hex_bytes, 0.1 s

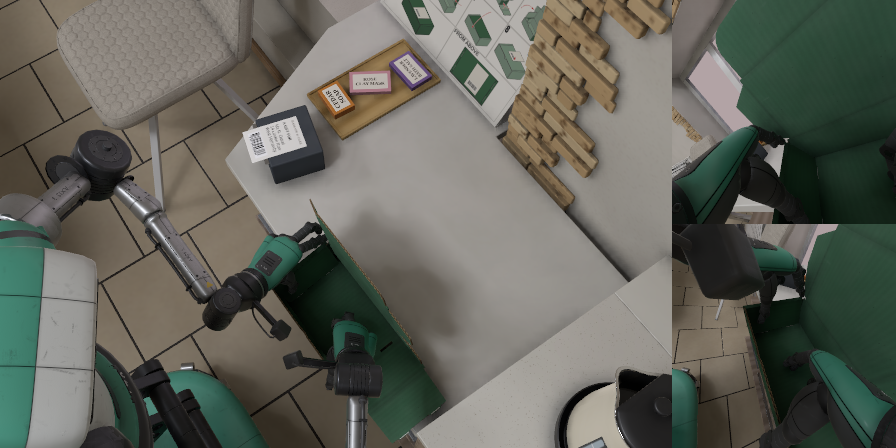R -64 1294 343, -24 97 -7, 15 11 98, 96, tips 15 -8 123, 24 105 124, 7 108 125, -10 41 66, -21 39 60. L -114 1257 514, 34 88 33, -48 47 -74, 96, tips 15 15 121, 23 -102 126, 6 -106 125, -10 -40 66, -22 -39 60. Base. Camera 2041, -4 90 42, 100 5 0

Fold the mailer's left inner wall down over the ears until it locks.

8008008008008008000008008008008008008007FC7F3804800800800800800800800800800800800800000800800800800800800800800800800800800800800800800800800
